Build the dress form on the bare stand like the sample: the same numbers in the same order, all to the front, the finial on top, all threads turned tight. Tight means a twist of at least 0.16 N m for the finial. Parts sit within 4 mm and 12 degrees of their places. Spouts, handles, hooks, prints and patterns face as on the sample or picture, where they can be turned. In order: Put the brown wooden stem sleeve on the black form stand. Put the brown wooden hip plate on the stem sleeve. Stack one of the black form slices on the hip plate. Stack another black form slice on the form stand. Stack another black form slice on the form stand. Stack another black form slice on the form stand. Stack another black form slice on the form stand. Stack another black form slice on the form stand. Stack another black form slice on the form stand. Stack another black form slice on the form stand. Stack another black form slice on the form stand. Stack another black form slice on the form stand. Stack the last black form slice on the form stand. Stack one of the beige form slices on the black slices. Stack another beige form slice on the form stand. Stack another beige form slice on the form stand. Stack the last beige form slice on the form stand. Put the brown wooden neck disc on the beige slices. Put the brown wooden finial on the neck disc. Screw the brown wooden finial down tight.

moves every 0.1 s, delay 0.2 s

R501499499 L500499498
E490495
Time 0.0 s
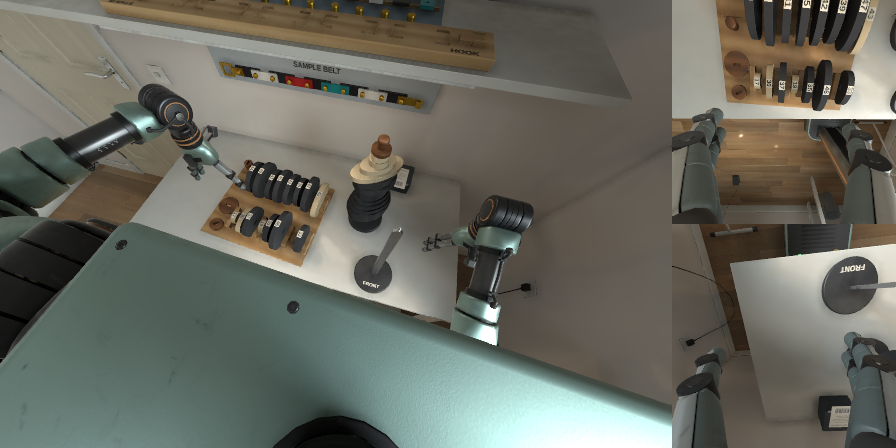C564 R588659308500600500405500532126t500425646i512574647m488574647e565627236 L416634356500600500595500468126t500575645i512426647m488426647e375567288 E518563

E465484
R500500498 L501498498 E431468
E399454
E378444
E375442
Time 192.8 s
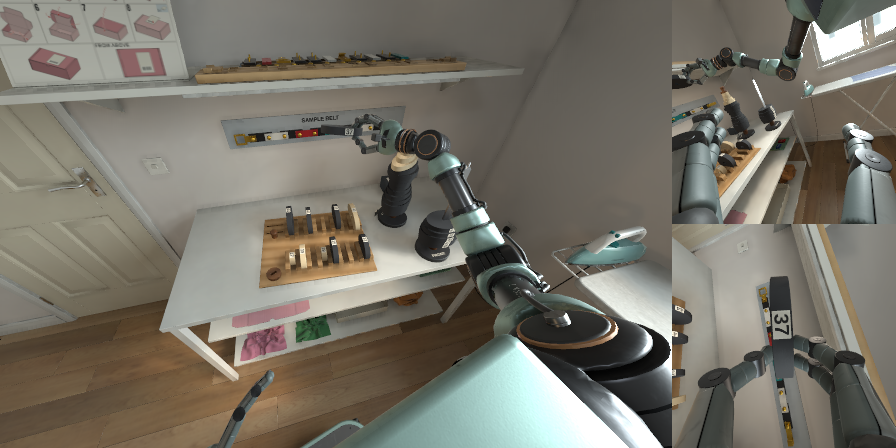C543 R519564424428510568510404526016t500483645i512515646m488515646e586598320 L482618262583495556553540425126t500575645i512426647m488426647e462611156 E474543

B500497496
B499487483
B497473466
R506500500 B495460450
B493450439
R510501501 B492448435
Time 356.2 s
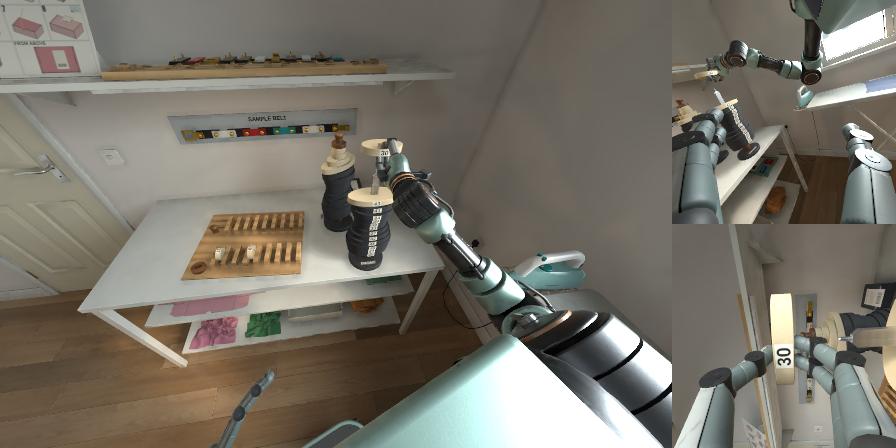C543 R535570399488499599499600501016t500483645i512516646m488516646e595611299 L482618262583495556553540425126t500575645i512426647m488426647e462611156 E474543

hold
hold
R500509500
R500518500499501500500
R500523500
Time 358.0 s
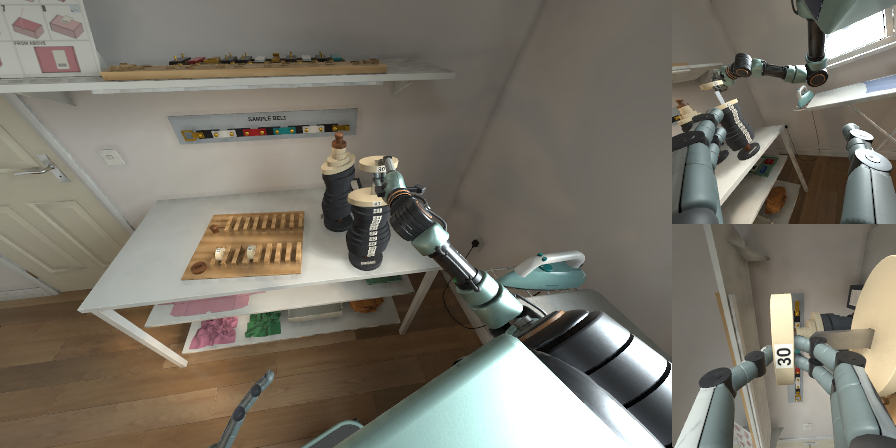C543 R535582400487502599500600498016t500483645i512516646m488516646e595615293 L482618262583495556553540425126t500575645i512426647m488426647e462611156 E474543

R500500499
R500502499501500500500
R500507499
R500510499
R500511499
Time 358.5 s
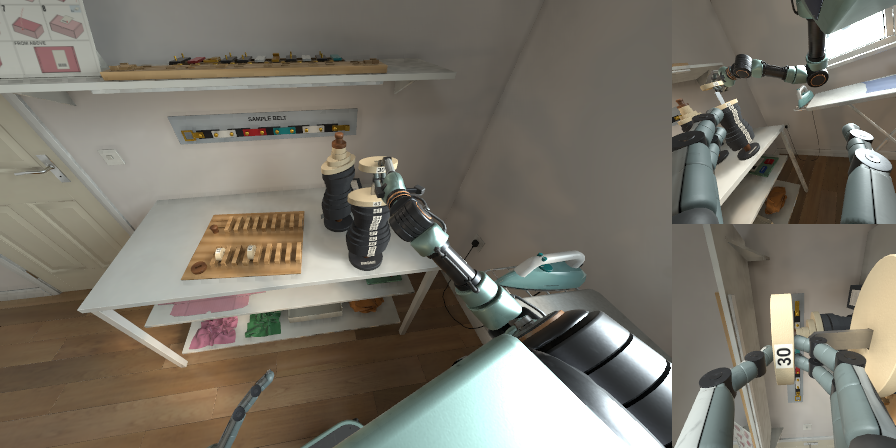C543 R535583401487502599500600498016t500483645i512516646m488516646e595615292 L482618262583495556553540425126t500575645i512426647m488426647e462611156 E474543

R500510499
R499508499
R499507498
R500506498
R500506499
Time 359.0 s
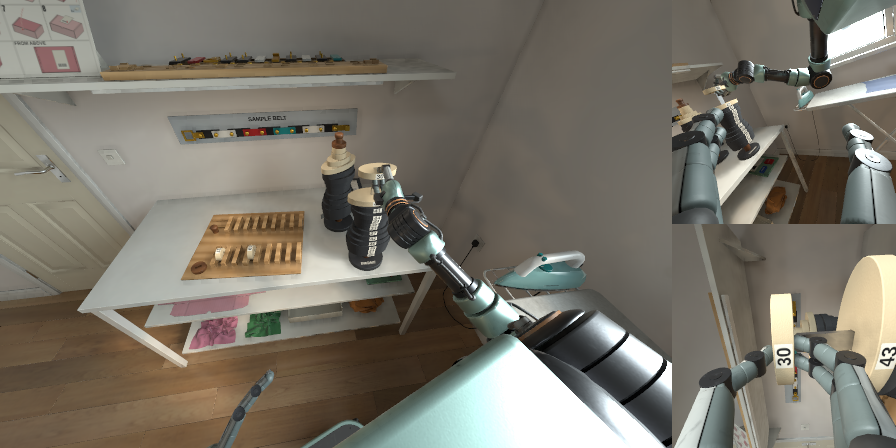C543 R535589401487501599500600499016t500483645i512516646m488516646e593618289 L482618262583495556553540425126t500575645i512426647m488426647e462611156 E474543

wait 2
R500499499
hold
R500500499
R499507499
R499514499
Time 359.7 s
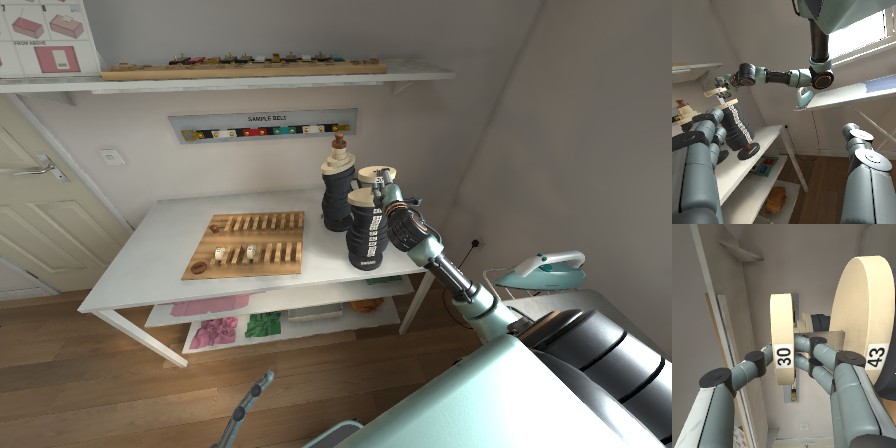C543 R535592401487501599500600499016t500483645i512516646m488516646e593618287 L482618262583495556553540425126t500575645i512426647m488426647e462611156 E474543

R500515498
R500512498
R500506499
hold
hold
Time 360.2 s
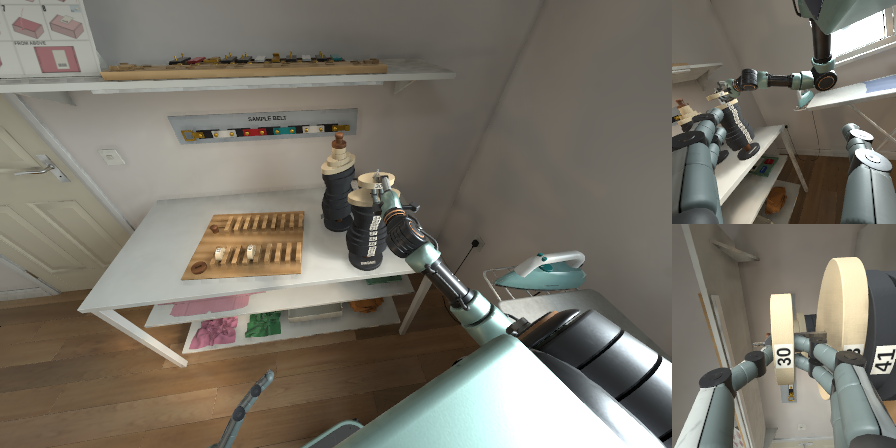C543 R535597400487501599500600499016t500483645i512516646m488516646e591621284 L482618262583495556553540425126t500575645i512426647m488426647e462611156 E474543

R499499499
hold
R500499499
hold
Rt500520491i500483493m500482492
Rt500507498i500494498m500494498
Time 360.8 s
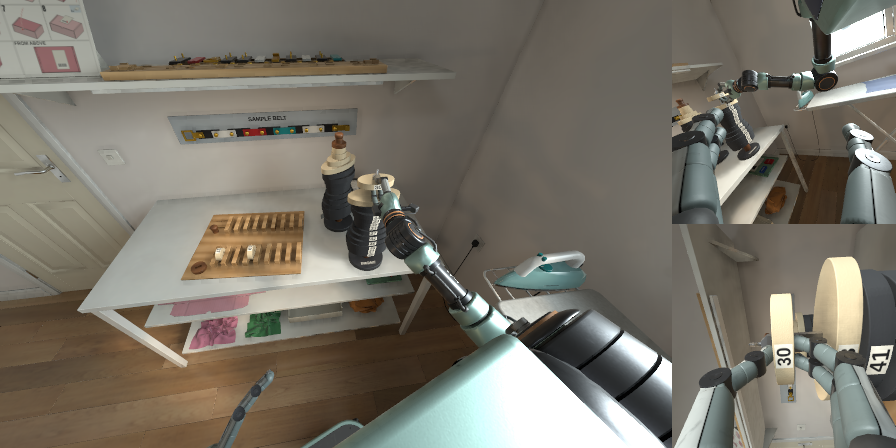C543 R535598401487501599500600499016t500483645i512516646m488516646e591621284 L482618262583495556553540425126t500575645i512426647m488426647e462611156 E474543

Rt500499500i500501500m500501500
R500500495t500498500i500502500m500502500
R500503491t500497500i500503500m500503500
R501505490
R501505490
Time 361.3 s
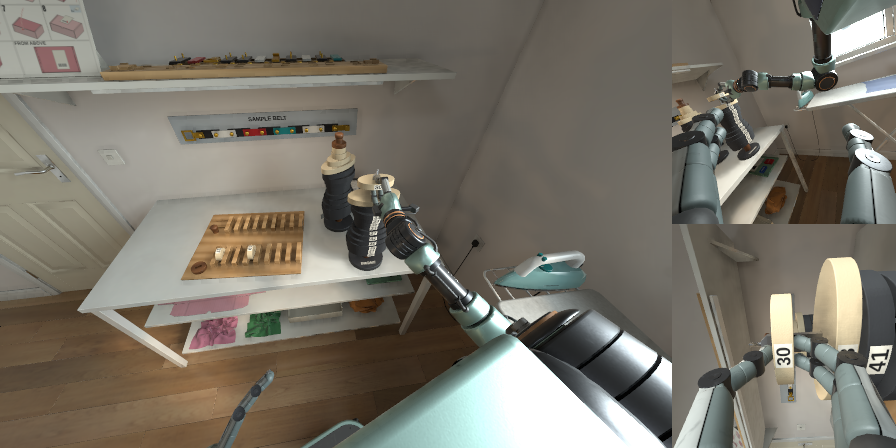C543 R535598400487501599500600499020t500481645i512518647m488518647e591621283 L482618262583495556553540425126t500575645i512426647m488426647e462611156 E474543

R501505491
R501505491t500501500
R501506492
R500507493i500501500m500501500
R500508494t500499500
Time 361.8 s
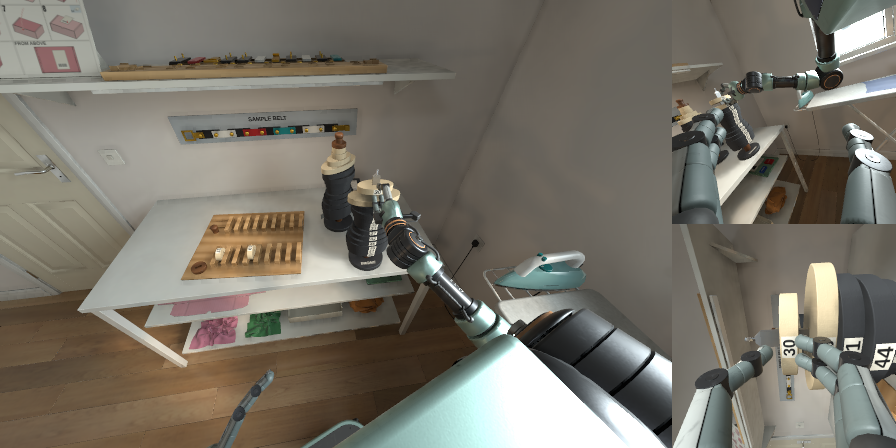C543 R536602395487501599500600499024t500479645i512520647m488520647e593621279 L482618262583495556553540425126t500575645i512426647m488426647e462611156 E474543

R500508492t500498500
R501502485
R502496478
R503493477
R503494480
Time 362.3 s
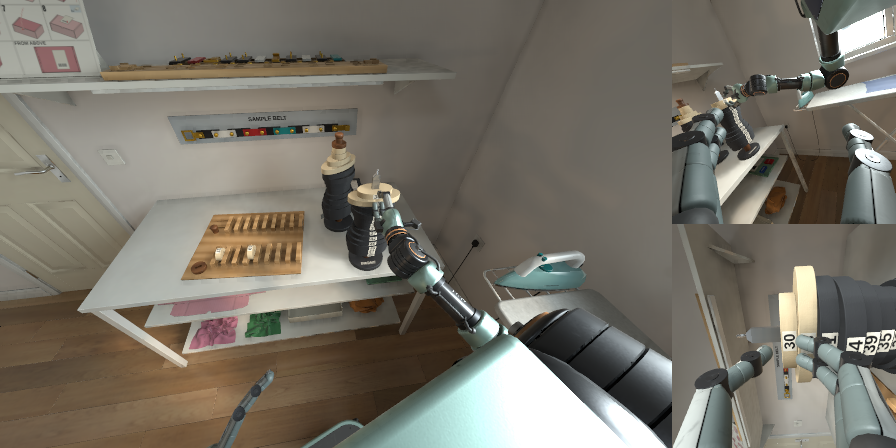C543 R536605391487501599500600499025t500478645i512521647m488521647e595621274 L482618262583495556553540425126t500575645i512426647m488426647e462611156 E474543

R502496488
R500498496
hold
hold
hold
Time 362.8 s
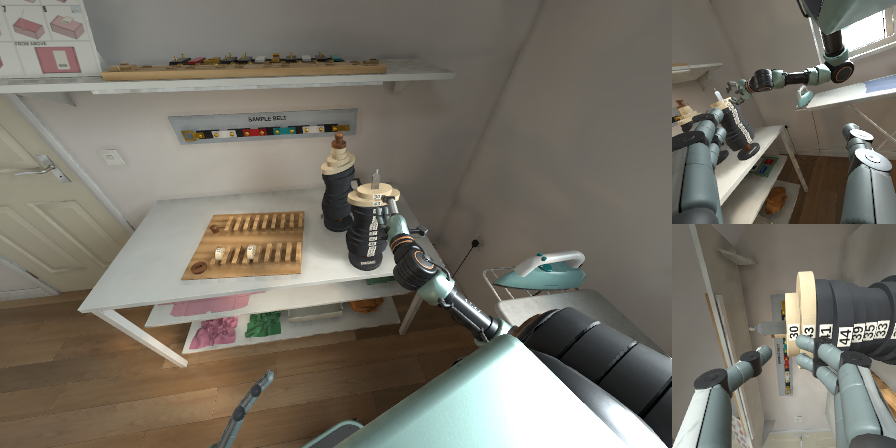C543 R538603383487501599500600499026t500478645i512521647m488521647e600618271 L482618262583495556553540425126t500575645i512426647m488426647e462611156 E474543

hold
R501492498501502503500t500491500i500509500m500509500
R503485498502504507500t500483500i500517500m500517500
R505480497502506510500t500477500i500523500m500523500
R507477496502507513500
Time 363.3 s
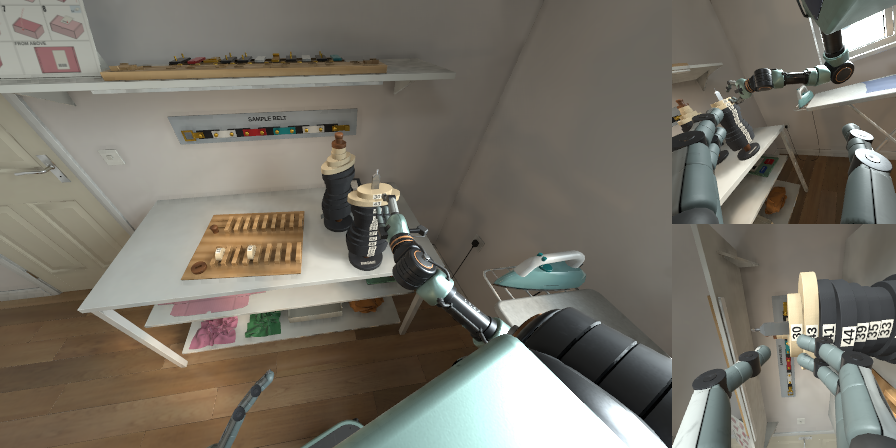C543 R538601383489500599497600499033t500474645i512524647m488524647e600618271 L482618262583495556553540425126t500575645i512426647m488426647e462611156 E474543

R508476496503507515500
R509476496503508516500
R510479496503508517500
R510481496503508517500
R510484496502507516500
